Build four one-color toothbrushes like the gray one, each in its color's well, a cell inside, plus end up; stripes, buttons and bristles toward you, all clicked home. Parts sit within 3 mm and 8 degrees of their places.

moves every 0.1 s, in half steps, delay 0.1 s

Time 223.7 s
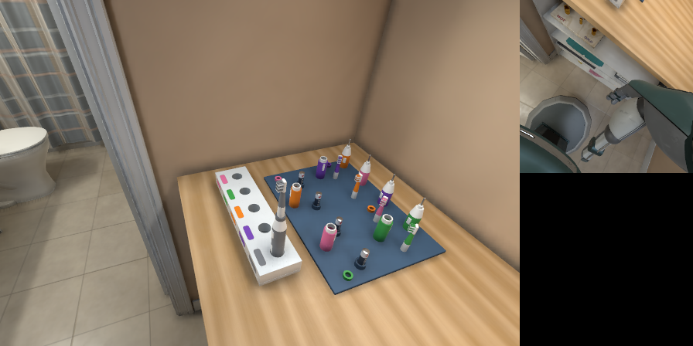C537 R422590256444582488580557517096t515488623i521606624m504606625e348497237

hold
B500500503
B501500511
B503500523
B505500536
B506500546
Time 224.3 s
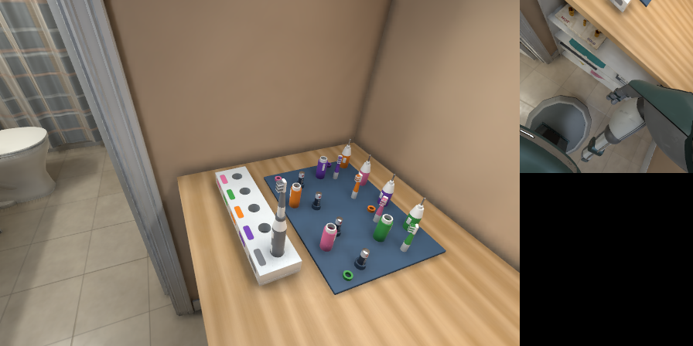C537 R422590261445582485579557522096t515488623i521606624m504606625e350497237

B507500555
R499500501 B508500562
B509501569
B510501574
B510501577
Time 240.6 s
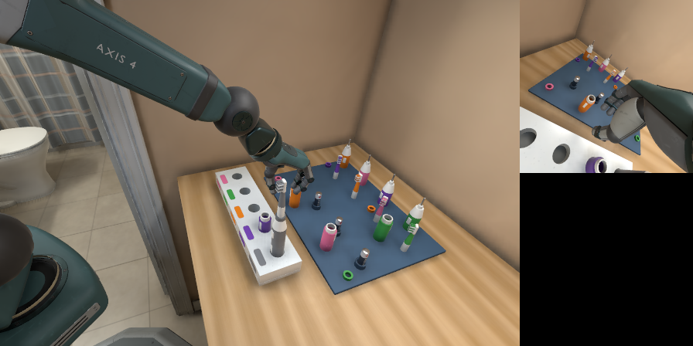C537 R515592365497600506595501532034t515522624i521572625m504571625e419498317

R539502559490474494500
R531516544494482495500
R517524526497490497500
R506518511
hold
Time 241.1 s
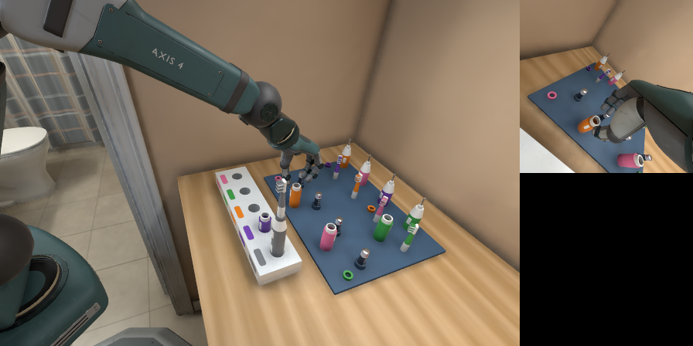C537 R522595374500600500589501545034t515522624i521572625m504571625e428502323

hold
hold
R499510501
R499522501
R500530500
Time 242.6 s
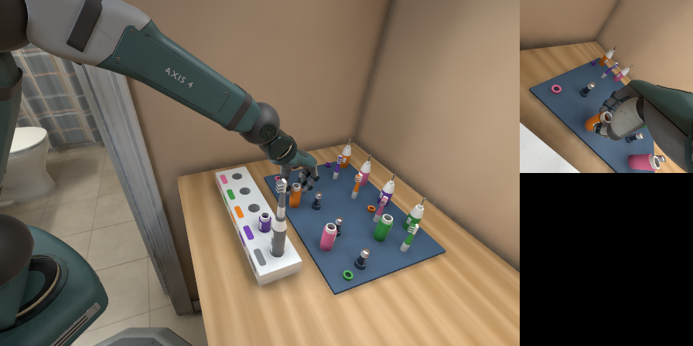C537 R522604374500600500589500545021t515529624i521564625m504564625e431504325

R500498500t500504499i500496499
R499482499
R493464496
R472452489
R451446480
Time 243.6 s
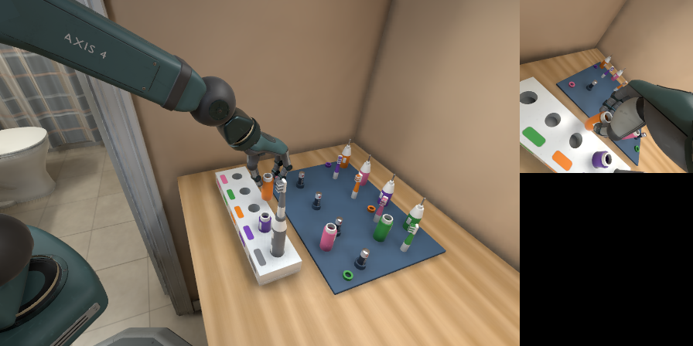C537 R500590365501600501589499546020t515529624i521564625m504564625e406496312

R471524490
R490520496
hold
hold
Rt500504499i499497500
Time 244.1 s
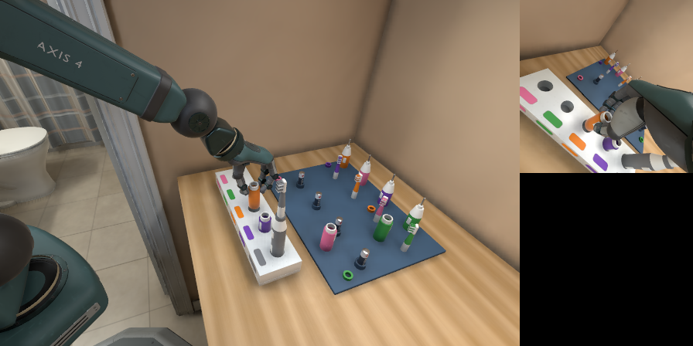C537 R496594363500600500589500546020t515529624i522564625m504564625e405496312

R500500500499498501500
R500502500
R500506503497498503500i500496499
R500508503
R501510501
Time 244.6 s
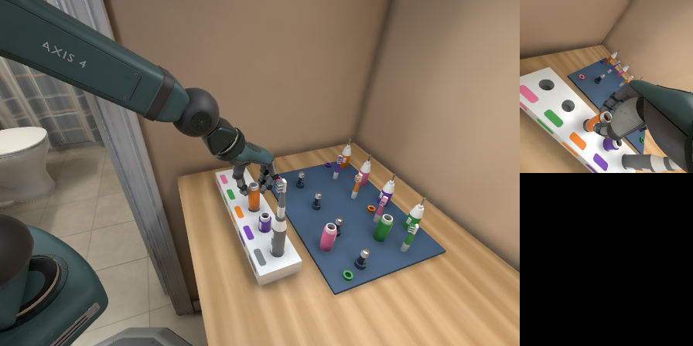C537 R496595363498600499588502547021t515528624i521564626m504564625e406496312

R500510500
R499512499
R500516500
R500520500
R500522500
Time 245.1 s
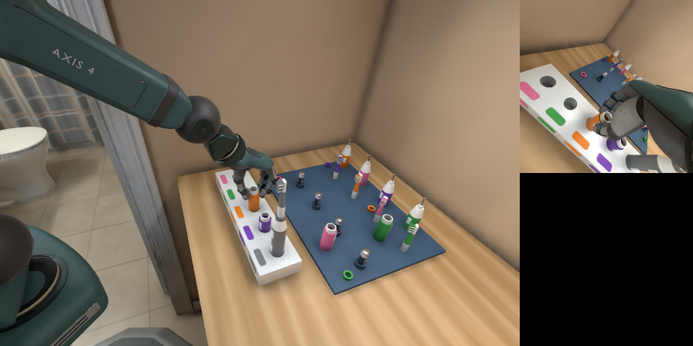C537 R496599363498600499588502547021t515528624i521564626m504564625e408496313

R500520500
R500516500
R500512500
R500506500493488496500
R499502501485476492500
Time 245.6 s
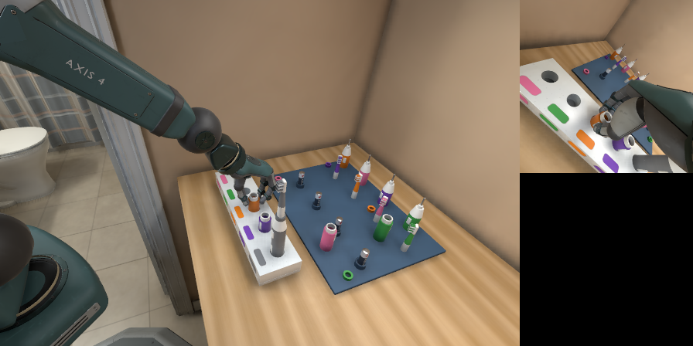C537 R496603363499600498588502548021t515528624i521563626m504564625e410496315

R497502503484472491500
R497502503485472490500
R496500502491482492500
R499500501
hold
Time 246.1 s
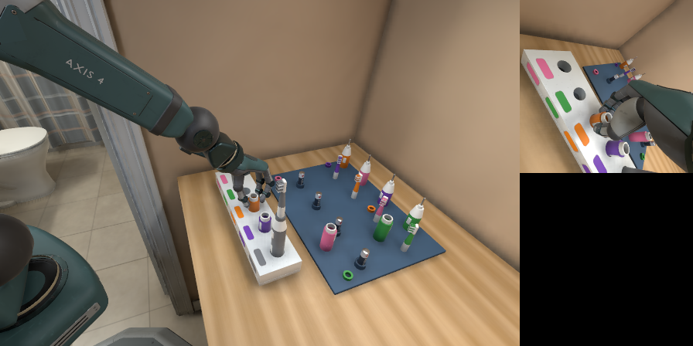C537 R495603363509599487576502565021t515528624i521563626m504564625e410496315

hold
Rt501504499i500498499m500499500
Rt500501500i500499500m500499500
Rt500499500i500501500m500501500
Rt500497500i500503500m500503500
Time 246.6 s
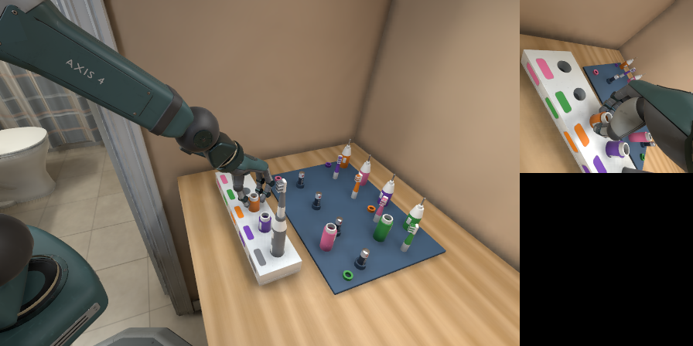C537 R496603364508599487576502565022t514527625i522564626m504564625e410496315

Rt500495500i500505500m500506500
Rt500494500i500508500m500507500
Rt501497500i500506500m500504500
Ri500503500
R500496500
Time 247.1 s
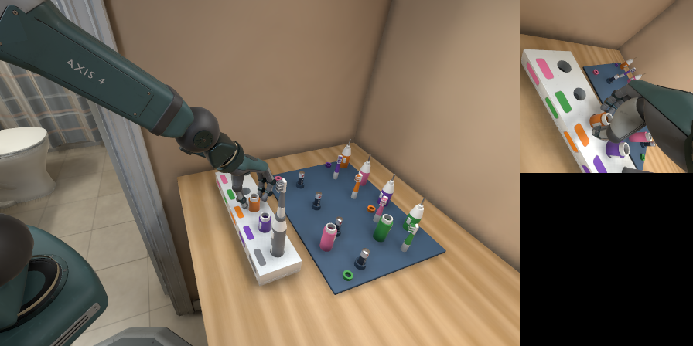C537 R496603364508599487576502565035t515522624i522572626m504571625e410496315

R501480499
R507462498m501501500
R527446494500504500500
R550438489500508500500
R574450483499510499500
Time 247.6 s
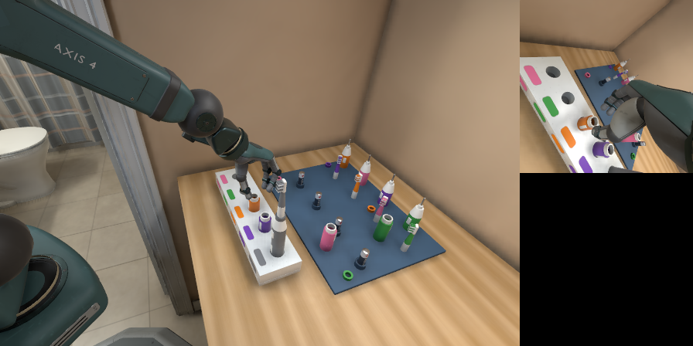C537 R501592362508599487578502562035t515522624i522572626m504572625e408496313

R590468481499510499500
R598484477499510499500
R602492476499510499500
R602498476500510497500
R599504476500508497500
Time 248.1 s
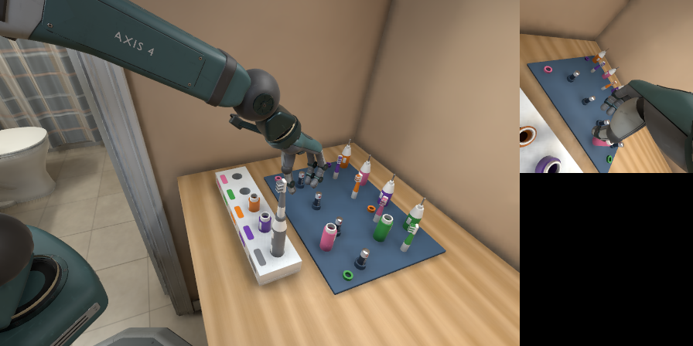C537 R527587358507599485584502555035t515522624i522572626m505572625e425500318

R599506476498508496500
R602504476498508496500
R602504476498506496500
R599506476498506496500
R595514477500506497500
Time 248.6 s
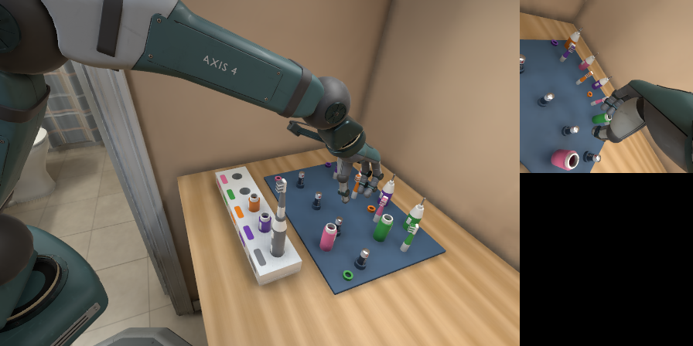C537 R554588352508598483587501549035t515522624i522572626m505572625e445510321

R588522479500506497500
R561530485
R534532492
R511520497500500497500
hold
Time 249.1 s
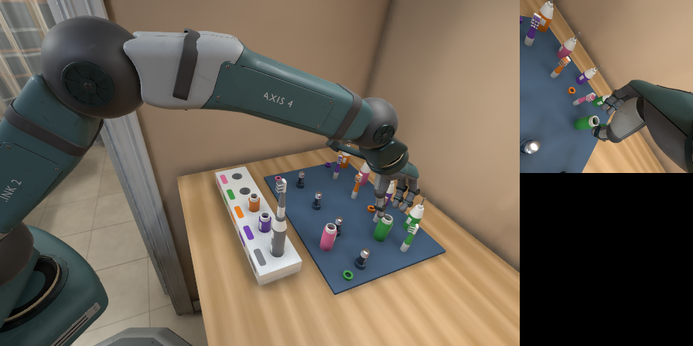C537 R568595349509598483589500546035t515522624i522572626m505572625e457520322

R499502499
hold
R500502500
R500510500
R499522501
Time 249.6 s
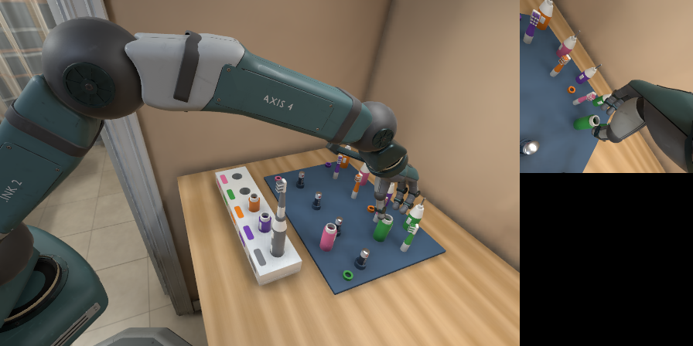C537 R568596349509598483589500546035t515522624i522572626m505572625e457520322

R499532501
R500534500t500505500i500493500m500495500
R500526500
R500518500t500505500i500493500m500495500
R500510500t500505500i500493499m500495500
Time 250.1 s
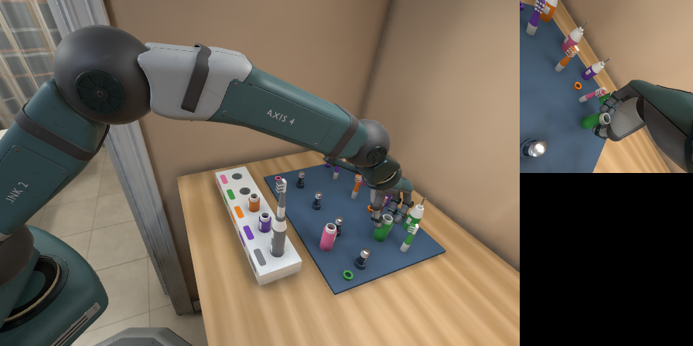C537 R568603349509598483589500546025t515527624i522565626m505567625e459522322

Ri500493499m500495500
R499502499t500499500i499498500m500495500
Rm500495500
Rt500505499i499497499m499500500
Rt501511498i500494498m500500499
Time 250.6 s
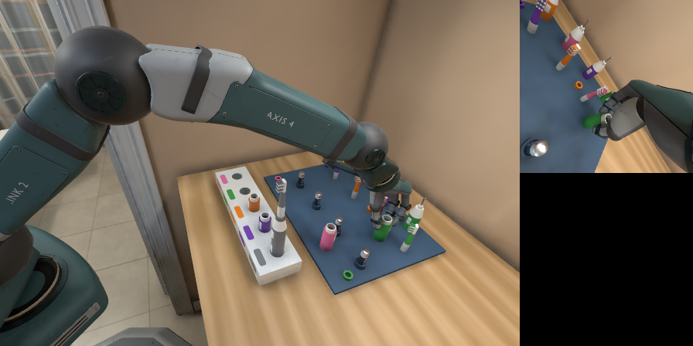C537 R568604349509598483589500546022t515526625i521563626m504562626e459522322

Rt500510498
R500498500t500507498i500495498
R499480501i500495499
R495458503t501506499
R479436508500498500500
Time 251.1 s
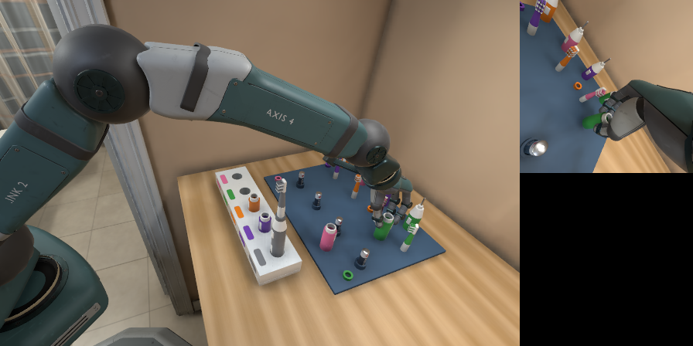C537 R568600349509598483589500546021t515528624i522563626m504564625e457520322

R460426515500496500500
R438434525500494500500
R420450533500492500500t501507498m500498499
R410468538499490501500t501508498i499494498
R406480537499488501500
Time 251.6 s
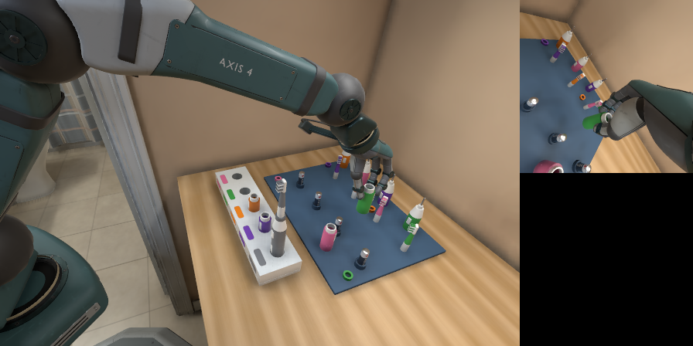C537 R550585356511598484585499552020t515528624i522563626m504564625e441508321

R404492538499488501500
R403500540501488501500
R402504541501488501500
R402506541500486503500
R403508540499484501500
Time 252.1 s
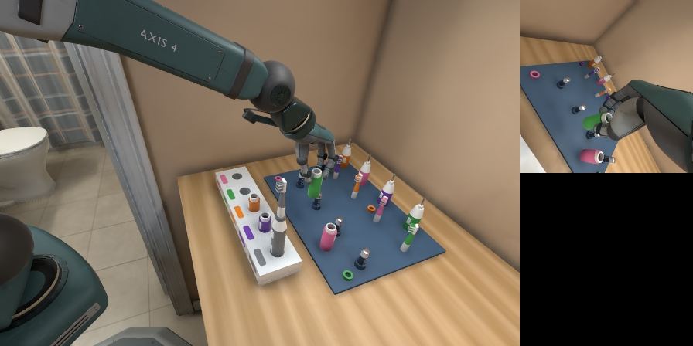C537 R524585365512598485578500562020t515528624i521563626m504564625e422499319

R403510540499484501500
R402510541501484501500
R402510541501482501500
R407516541499482501500
R414524539499482501500
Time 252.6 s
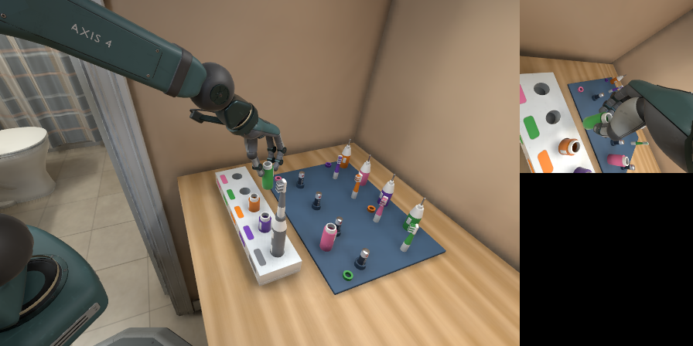C537 R498588374515598487567500574020t515528624i521563626m504564625e408496314

R439532529501488501500
R466534518501494501500
R486522509
R495508503499498501500
hold
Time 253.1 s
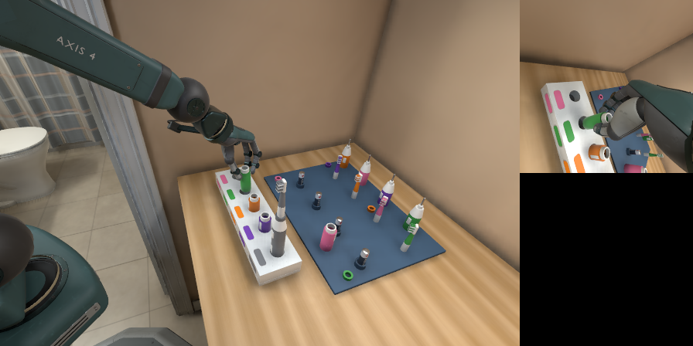C537 R489594378515598488562500578020t515528624i521563626m504564625e406496314

R499500501
R500500503
R502500504502504504500
R502500504502508510500
R502502504502506507500
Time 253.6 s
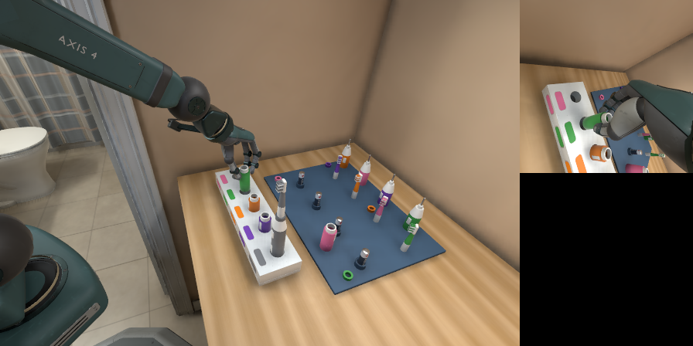C537 R489594379511599488564502576020t515528624i521563626m504564625e407496315

R501506501
R500508500
R500510500
R500510500500500500500
R500512500
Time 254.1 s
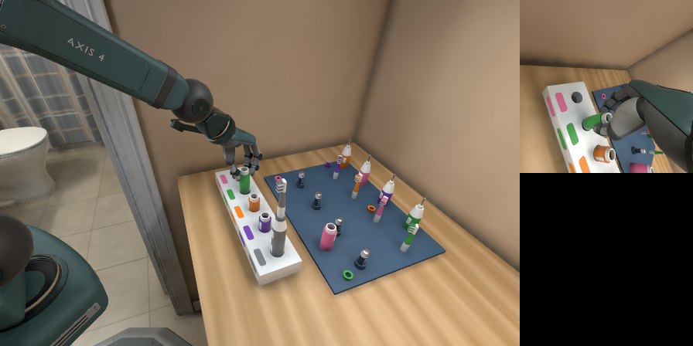C537 R489596379510599488565502576020t515528624i521563626m504564625e408496316

R500516500
R500520500
R500522500
R501522499
R500516500
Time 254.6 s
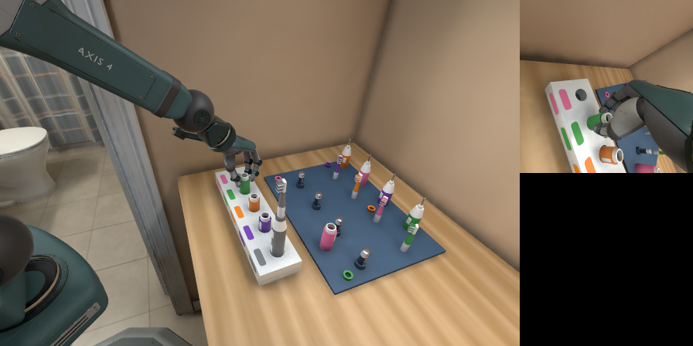C537 R489602379510599488565502576020t515528624i521563626m504564625e411497318

R500512500501502501500
R501506499506512505500
R503502497512524511500
R503500497513528512500
R504500498513528512500
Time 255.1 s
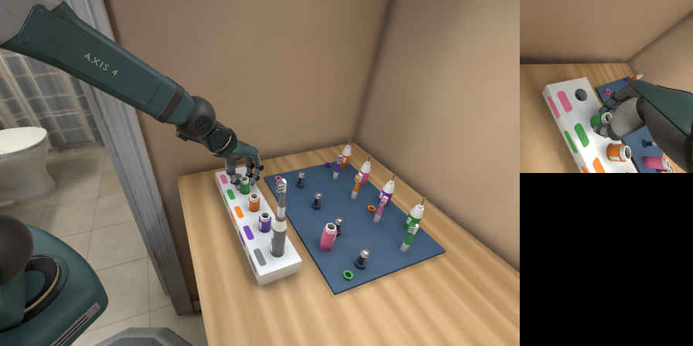C537 R489603379503600494575502566020t515528624i521562626m504563625e412497318

R504500498515528513500
R503500497516530512500
R503500497516530509500
R503500497517528507500
R501500496517528507500
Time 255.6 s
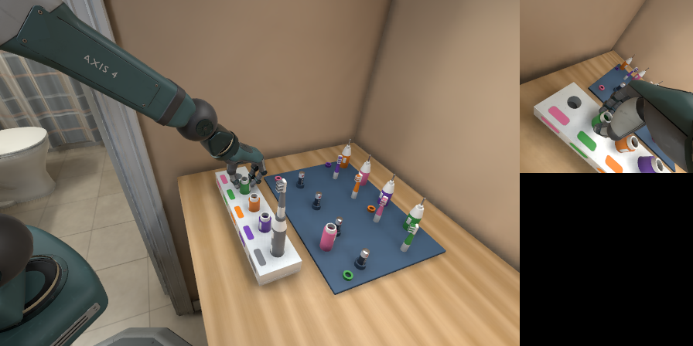C537 R490603379493599510590502543020t514528624i521562626m504563625e412497318

R501500496519528506500
R501500496519528506500
R501500496520528504500
R501500496521528503500t503506499m500499500
R498500496521526503500i500495498
